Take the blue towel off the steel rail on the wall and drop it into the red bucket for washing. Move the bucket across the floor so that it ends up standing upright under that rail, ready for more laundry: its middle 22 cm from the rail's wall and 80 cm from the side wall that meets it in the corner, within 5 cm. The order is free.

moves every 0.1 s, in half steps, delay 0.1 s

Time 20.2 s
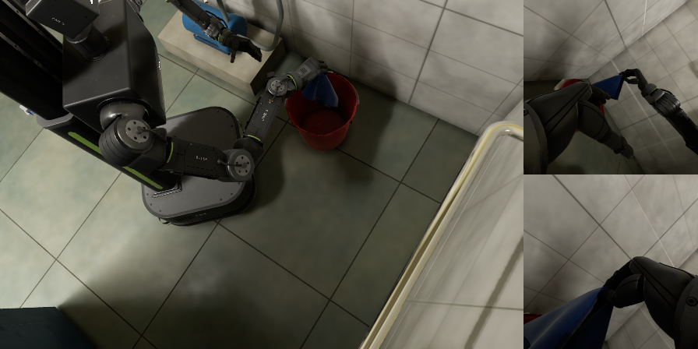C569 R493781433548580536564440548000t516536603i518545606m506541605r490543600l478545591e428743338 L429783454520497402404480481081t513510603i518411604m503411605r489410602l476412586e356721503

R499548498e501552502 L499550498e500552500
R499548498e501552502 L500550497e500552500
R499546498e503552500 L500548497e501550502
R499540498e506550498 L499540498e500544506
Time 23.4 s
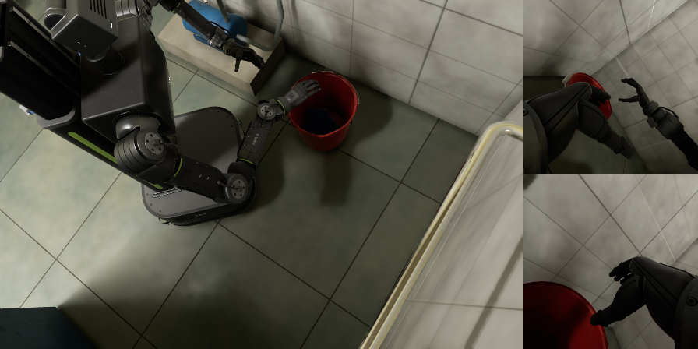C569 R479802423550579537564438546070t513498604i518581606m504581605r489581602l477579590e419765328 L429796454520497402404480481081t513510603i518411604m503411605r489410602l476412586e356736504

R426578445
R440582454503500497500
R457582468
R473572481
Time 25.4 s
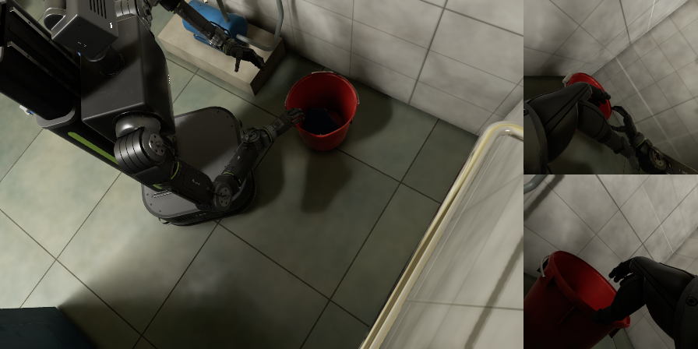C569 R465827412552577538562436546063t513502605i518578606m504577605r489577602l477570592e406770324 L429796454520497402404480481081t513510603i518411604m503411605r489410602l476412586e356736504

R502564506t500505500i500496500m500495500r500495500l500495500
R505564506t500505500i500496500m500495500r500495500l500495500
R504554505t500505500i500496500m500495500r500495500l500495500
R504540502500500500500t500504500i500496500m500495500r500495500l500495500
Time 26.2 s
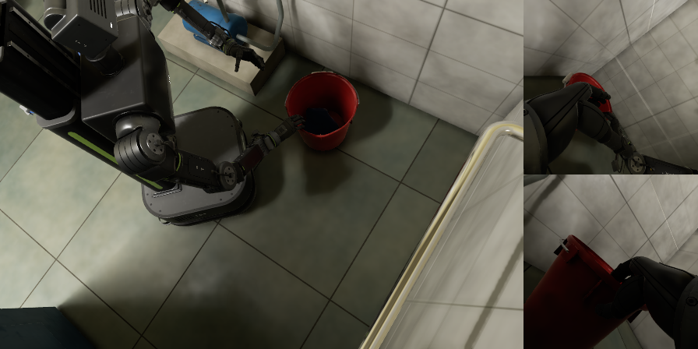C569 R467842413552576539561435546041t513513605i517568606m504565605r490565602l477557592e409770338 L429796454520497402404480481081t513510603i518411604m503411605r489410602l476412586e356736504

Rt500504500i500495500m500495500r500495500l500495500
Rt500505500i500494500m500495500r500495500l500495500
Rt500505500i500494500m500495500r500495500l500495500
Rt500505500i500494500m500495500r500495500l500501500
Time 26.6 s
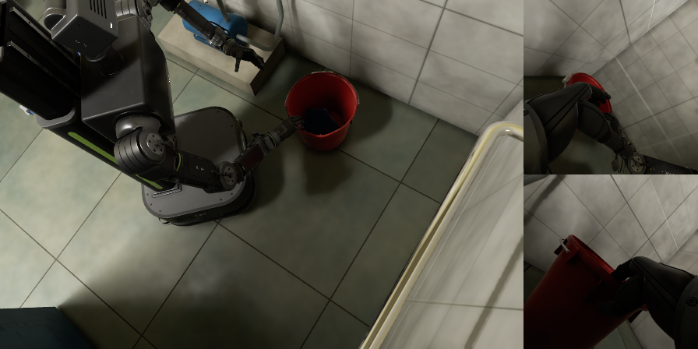C569 R467842413552576538561435546030t513517605i517561606m504559605r490558602l477552592e409770338 L429796454520497402404480481081t513510603i518411604m503411605r489410602l476412586e356736504

Rt500505500i500494500m500495500r500495500l500501500
Rt499505500i500494500m500495500r500495500
Rt499500500i500494500m500495500r500495500
Ri500494500m500495500r500495500
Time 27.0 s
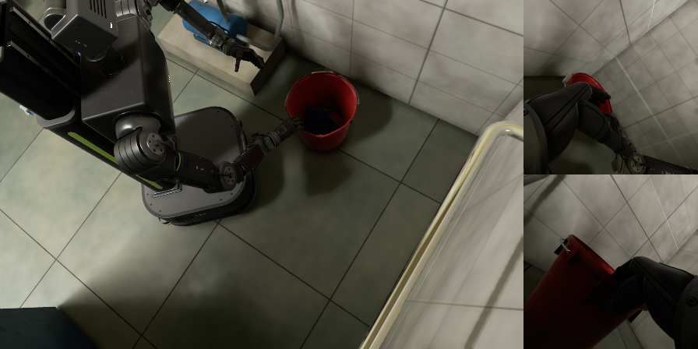C569 R466842413552576538561436546019t513522605i517554606m504553605r490552602l477553592e409770338 L429796454520497402404480481081t513510603i518411604m503411605r489410602l476412586e356736504

Ri500494500m500495500r500495500
Ri500494500m500495500r500495500
Ri500493500m500495500r500495500
Ri500494500m500495500r500495500
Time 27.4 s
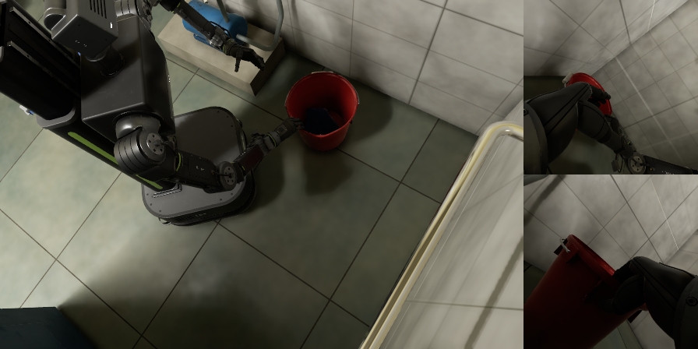C569 R467842413552576538561435546014t512521605i517547606m504547606r490546602l477553592e409770338 L429796454520497402404480481081t513510603i518411604m503411605r489410602l476412586e356736504

Rt501511498i500495498m500498499l500499500
R499498498t502524493i499488494m500496497r500495500l500498500
R499490498t504536485i499483491m500494496l500498499
R499478498t505538482i499482490m500494496r501494497l500497499
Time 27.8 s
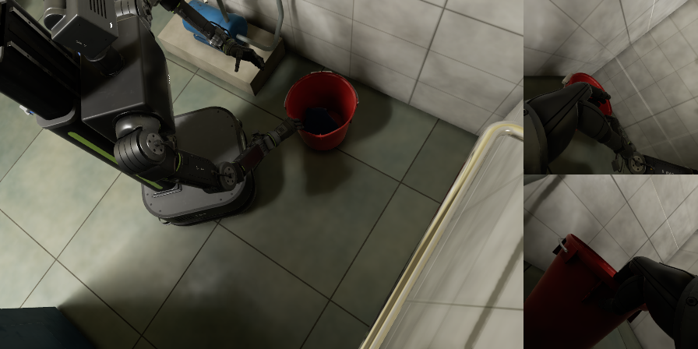C569 R467842413552577538561436546008t512521605i517543606m504542604r489542603l477552592e409770338 L429796454520497402404480481081t513510603i518411604m503411605r489410602l476412586e356736504

R500460500t506538482i499483491m500494497r502492496
R500448500i500487494
R499450498l501498500
R500456500t505536483i499483492r501495497
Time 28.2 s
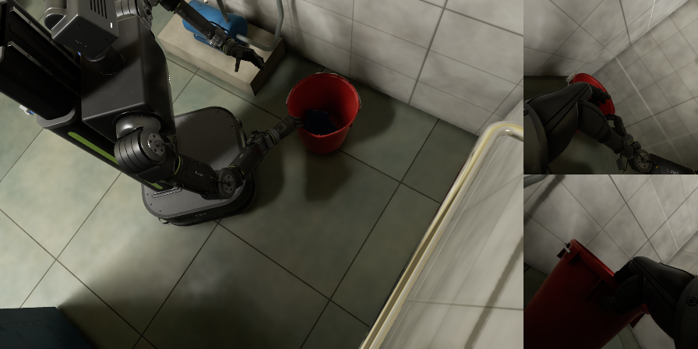C569 R467836413551578537562437547005t512524604i517543605m503540603r490540602l477550591e408770333 L429796454520497402404480481081t513510603i518411604m503411605r489410602l476412586e356736504

R499468498
hold
hold
hold
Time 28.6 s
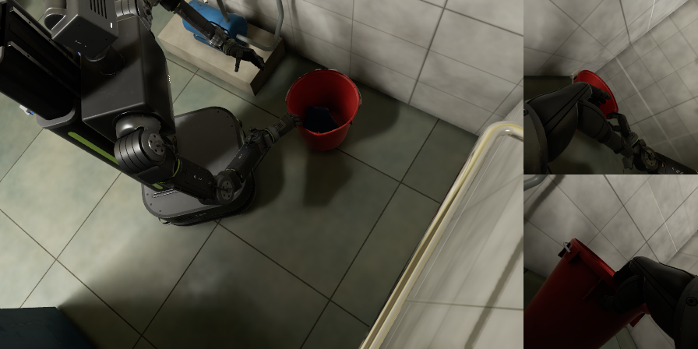C569 R466832413551578537562437547004t513524604i517542605m503539603r490541602l477550592e407770328 L429796454520497402404480481081t513510603i518411604m503411605r489410602l476412586e356736504

hold
hold
hold
R498494501
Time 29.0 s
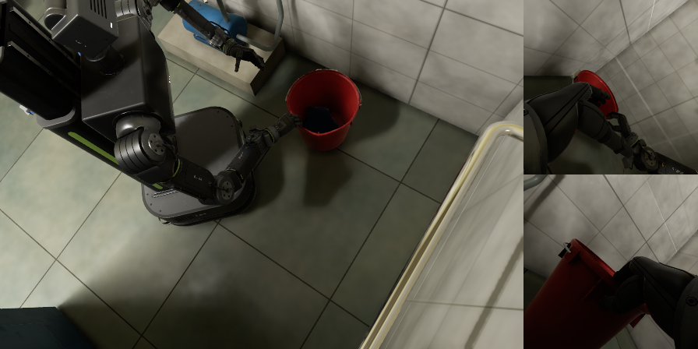C569 R467832413551578538562437547004t513524604i517542605m503539603r490540602l477550592e407770328 L429796454520497402404480481081t513510603i518411604m503411605r489410602l476412586e356736504

hold
hold
R499494498
hold
hold
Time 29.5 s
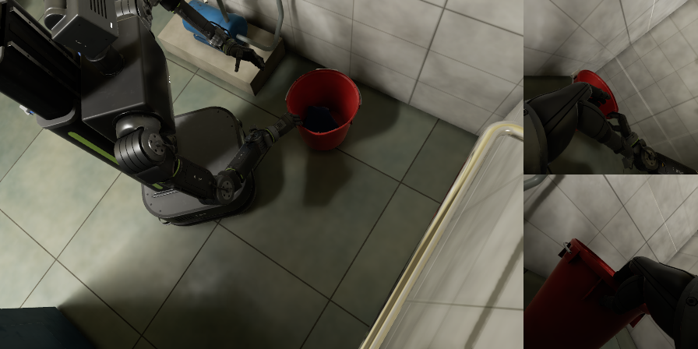C569 R466832413551577538562437547004t513524604i517542605m503539603r490541602l477550592e407770328 L429796454520497402404480481081t513510603i518411604m503411605r489410602l476412586e356736504

hold
R498496486505504496500
R497496469505508496500t503536483i499484492m501494497r500496498l500499500
R496496443503514497500
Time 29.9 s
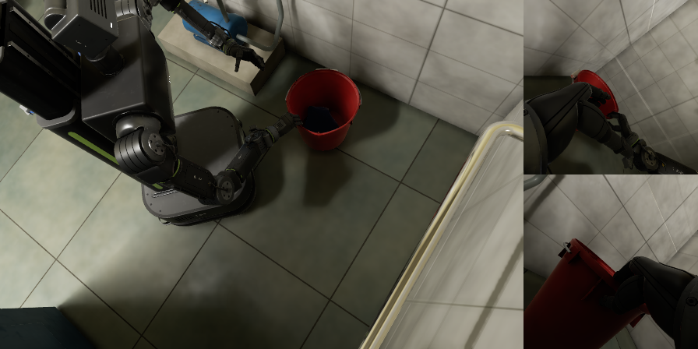C569 R467832413551577538562437546004t513524604i517542605m503539603r490541602l477550592e407770328 L429796454520497402404480481081t513510603i518411604m503411605r489410602l476412586e356736504

R495494423502520496500
R492496399502526496500
R492496383502530496500i499485493m502494496r502494497l500498499
R492496370503534495500
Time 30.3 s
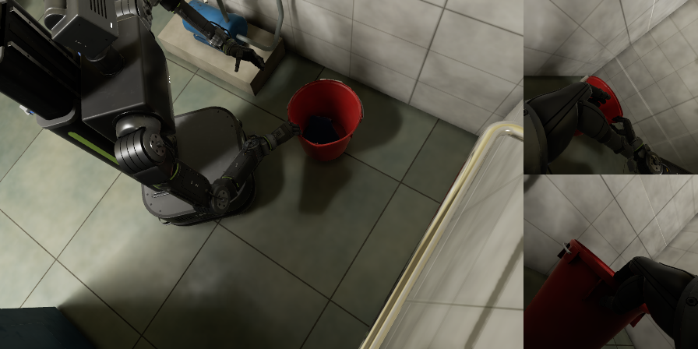C569 R466832401554577532566437540004t512524604i517541605m502539603r489541602l477550592e403770320 L429796454520497402404480481081t513510603i518411604m503411605r489410602l476412586e356736504

R494496366503534495500
R495496365503536495500
R495498365502536496500r500496498
R495498365502536496500e475480445
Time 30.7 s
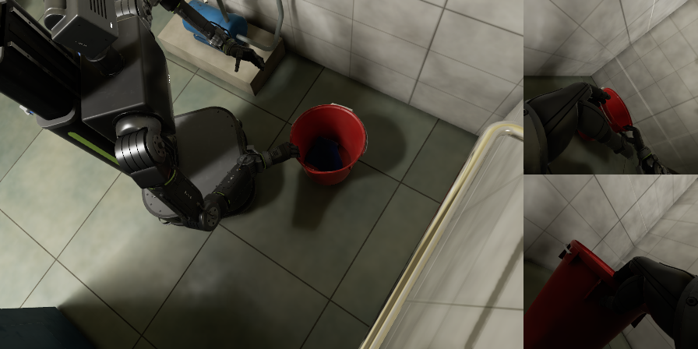C569 R465832379560577522573436526004t512524604i518542605m503539603r490540602l477549591e396769308 L429796454520497402404480481081t513510603i518411604m503411605r489410602l476412586e356736504

R498498365500536494500e477480449
R501496365500536494500
R502498364500538494500
R504496363500538494500
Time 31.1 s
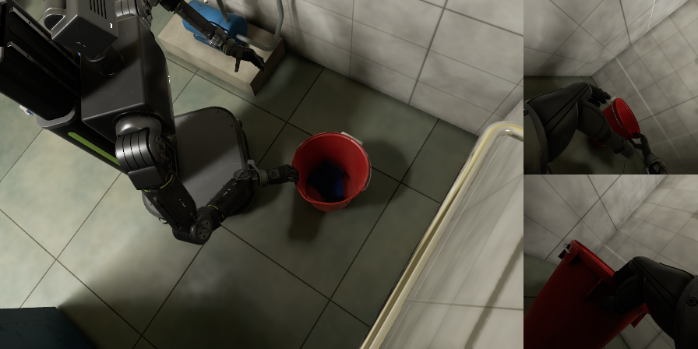C569 R464832356563577509576436511004t512524604i518542605m503539603r489540602l477549591e391765298 L429796454520497402404480481081t513510603i518411604m503411605r489410602l476412586e356736504

R505496364500538494500
R508498364499536496500
R511498365498536494500
R512498363498538494500
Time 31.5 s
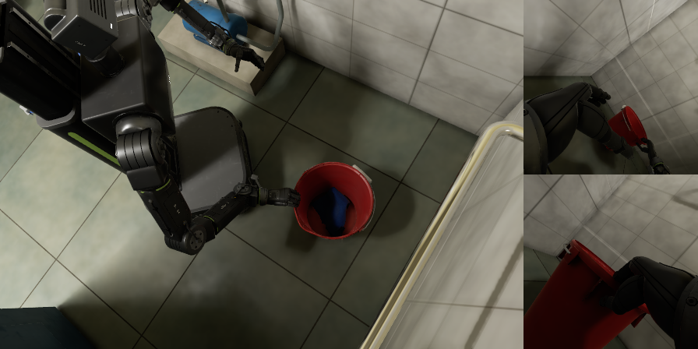C569 R465832333564577496577436494004t512524604i518542605m503539603r489540602l477549591e388761292 L429796454520497402404480481081t513510603i518411604m503411605r489410602l476412586e356736504

R514496365498538494500e500484479
R514496365498538494500i498485493m501493496r502495497l501499500
R515496369499538496500
R512500382499536496500
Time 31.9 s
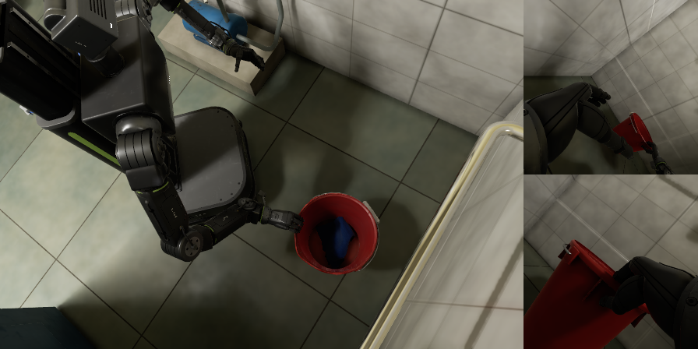C569 R468832310562577482574436479004t512524604i518542605m504539603r489540602l477549591e387758287 L429796454520497402404480481081t513510603i518411604m503411605r489410602l476412586e356736504

R512502400499532496500m499496498
R508508423496524495500
R506514442496516495500
R501524465t505536483m499495497r500496498
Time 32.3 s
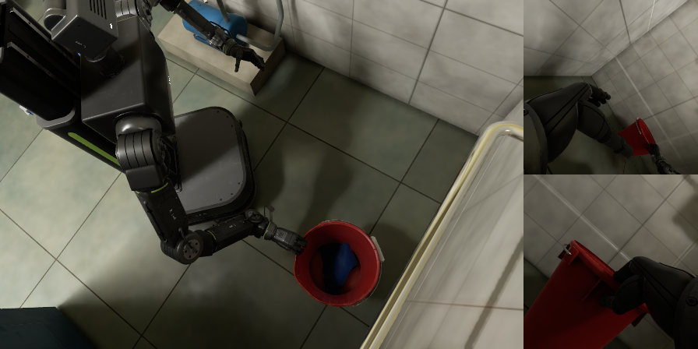C569 R470833292558577471568436465004t512524604i518542605m505539603r490540602l477549591e388757286 L429796454520497402404480481081t513510603i518411604m503411605r489410602l476412586e356736504

R502532480499504496500
R499534490
R499532496
R499520498
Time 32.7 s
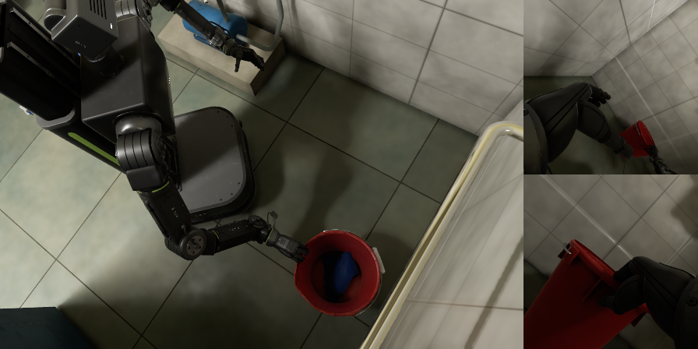C569 R470838287557576469567435463004t512524604i518542605m505539603r489541602l477549591e390760290 L429796454520497402404480481081t513510603i518411604m503411605r489410602l476412586e356736504

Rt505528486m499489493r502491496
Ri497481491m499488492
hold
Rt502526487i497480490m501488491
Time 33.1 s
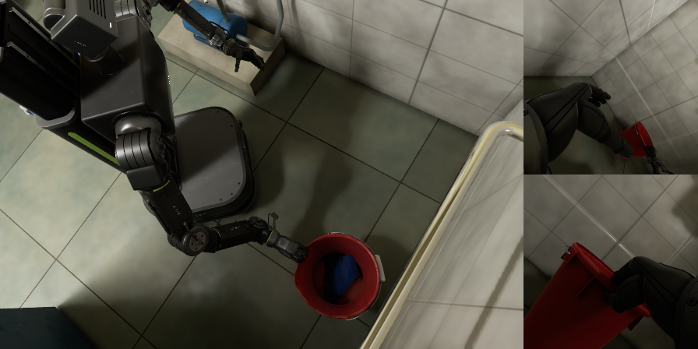C569 R470840287557576469566435463000t514531603i519544606m503542605r489542603l477548591e391761292 L429796454520497402404480481081t513510603i518411604m503411605r489410602l476412586e356736504

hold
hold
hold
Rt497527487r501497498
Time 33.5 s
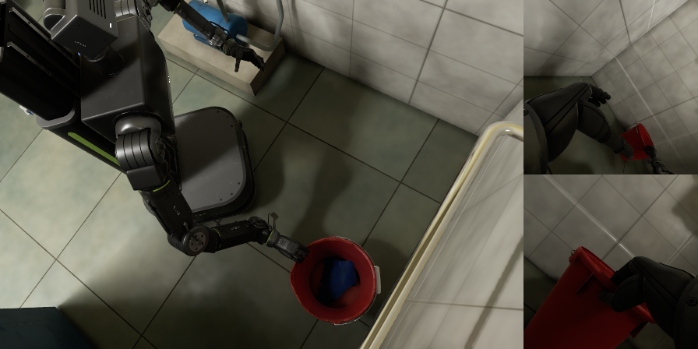C569 R470841287557576469566435463000t517531603i518544606m504540603r490538601l477548591e391761292 L429796454520497402404480481081t513510603i518411604m503411605r489410602l476412586e356736504

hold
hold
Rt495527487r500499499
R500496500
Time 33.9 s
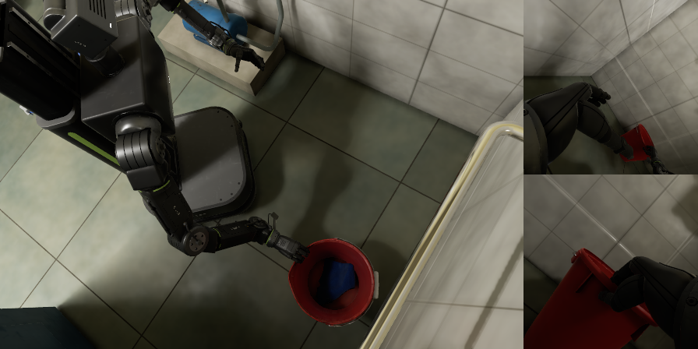C569 R470841287557576469566435463000t518530603i518543605m504539602r490536600l477548591e391761292 L429796454520497402404480481081t513510603i518411604m503411605r489410602l476412586e356736504

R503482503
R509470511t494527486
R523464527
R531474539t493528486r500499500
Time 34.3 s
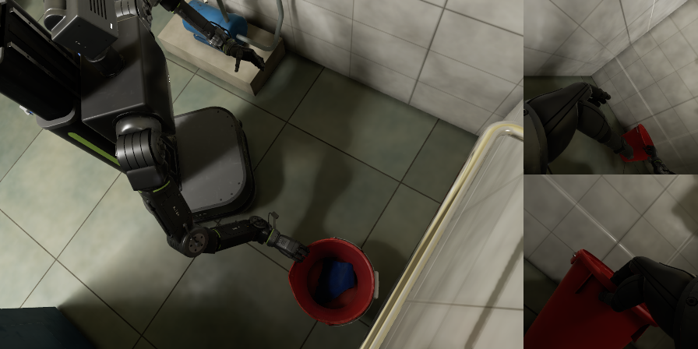C569 R471839287557576469566435463000t518529603i518543605m504539602r490536600l477548591e390760291 L429796454520497402404480481081t513510603i518411604m503411605r489410602l476412586e356736504

R534494542496500495500
R526512533
R515524521
R508526512496500495500t493528486r501497499
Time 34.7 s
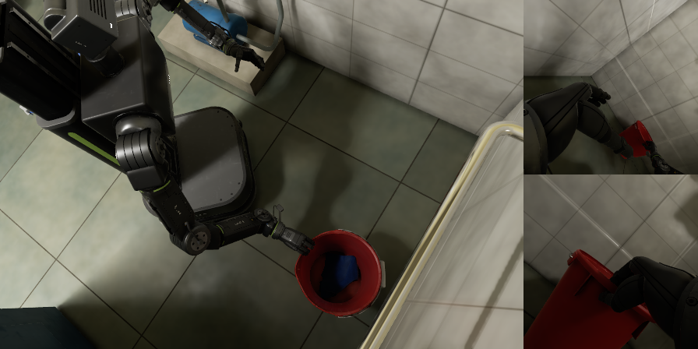C569 R476837293557576469566435463000t517529603i518543605m504539603r489537601l477548591e392762294 L429796454520497402404480481081t513510603i518411604m503411605r489410602l476412586e356736504

hold
hold
Rt492528486i498482491m501489492r501497499
hold
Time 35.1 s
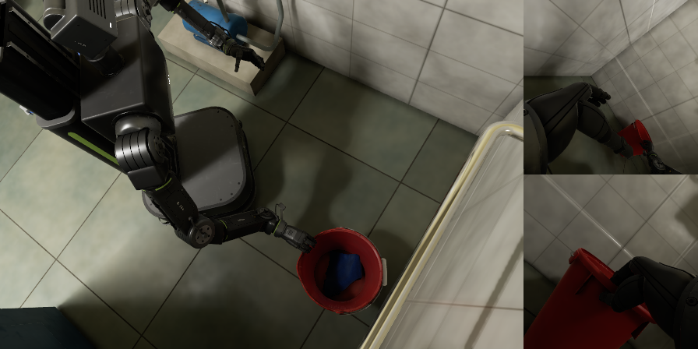C569 R477840295558575469565434463000t516530603i518543605m504539603r490537601l477548591e394764298 L429796454520497402404480481081t513510603i518411604m503411605r489410602l476412586e356736504

hold
Rt491527486r501497498
R500498500
hold
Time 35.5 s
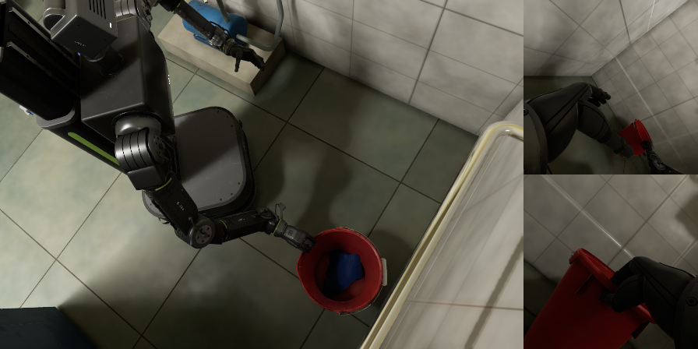C569 R477840295558575469565434463000t516530603i517543605m503539603r490537602l477548591e394764298 L429796454520497402404480481081t513510603i518411604m503411605r489410602l476412586e356736504

hold
hold
R500498500499500498500m501488491
hold
hold
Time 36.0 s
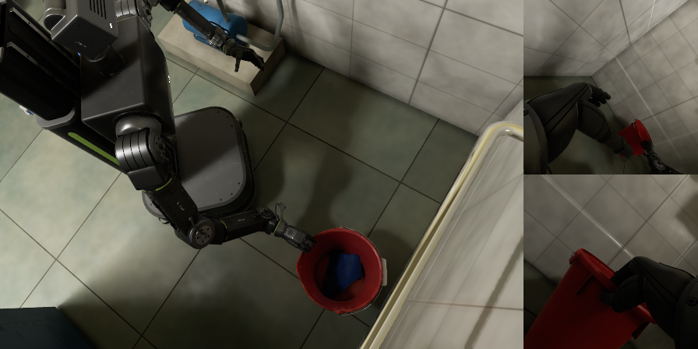C569 R477840295558575469566434463000t516529603i517543605m504539603r490537601l477548591e394764298 L429796454520497402404480481081t513510603i518411604m503411605r489410602l476412586e356736504

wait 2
R500500500499500498500t496514495i499491496m500494496r500499499
Rt499500500i500499500m500499500r500499500
Rt500499500i500501500m500501500r500501500l500501500
Rt499498500i501501500m500502500r500502500l500502500
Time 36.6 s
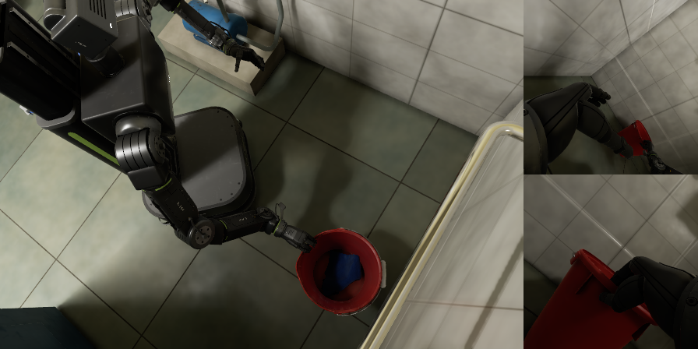C569 R477840295558576469566435462000t516529603i517544606m504539603r490536601l477548591e394764297 L429796454520497402404480481081t513510603i518411604m503411605r489410602l476412586e356736504

Rt499498500i500501499m500503500r500504500l500503500
Rt499497500i500502499m500503500r500504500l500504500
Rt497491500i500513500m500512501r500512501l500508500
R499498498t497486501i500517500m500517502r499521501l500510501
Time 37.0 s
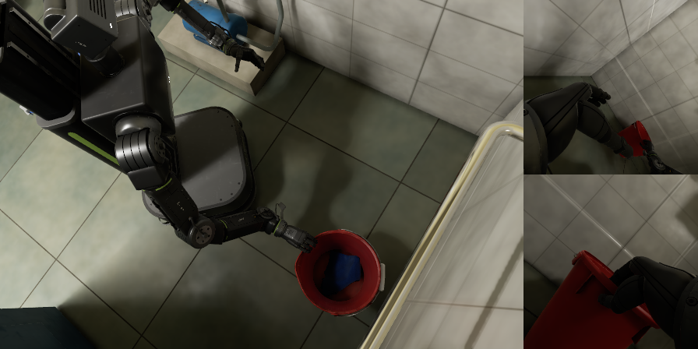C569 R477840295558575469565434463006t516526604i517546605m504542603r490540601l477551591e394764298 L429796454520497402404480481081t513510603i518411604m503411605r489410602l476412586e356736504

Rt497483501i500518500m500519502r500524501l499515501
Rt498483501i500517500m500519502r500523500l499517501
Rt499483500i500517500m500519501r500521500l500517498
Rt500483499i500518500m500521500r500517500l501514496
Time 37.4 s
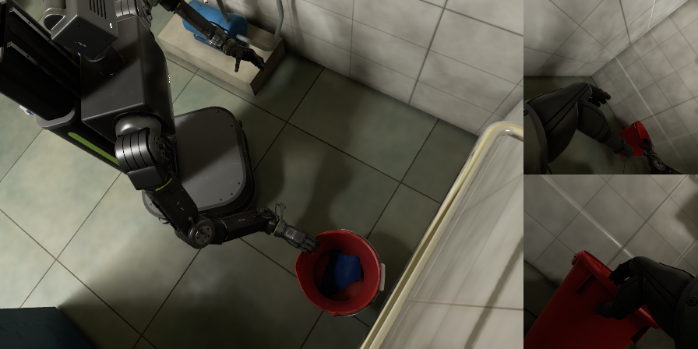C569 R477840295558575469565434463044t513509605i518567605m504563605r490565602l476568593e394764298 L429796454520497402404480481081t513510603i518411604m503411605r489410602l476412586e356736504

Rt500486498i500517498m500520499r500518500l501514494
hold
Ri500505499r500508499
hold
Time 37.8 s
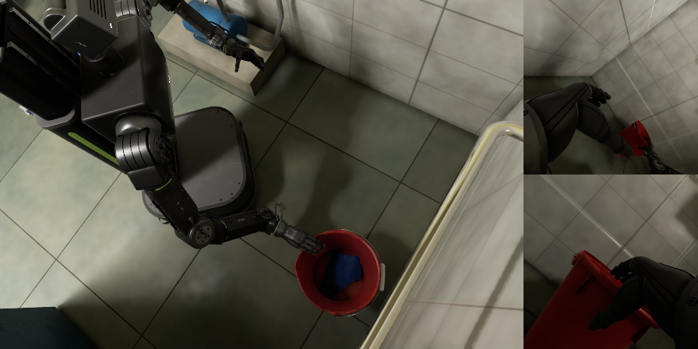C569 R477840295558575469565434463081t513491603i518588604m504588605r490587603l477584588e394764298 L429796454520497402404480481081t513510603i518411604m503411605r489410602l476412586e356736504

Rt500499500r500501500
hold
hold
hold
hold
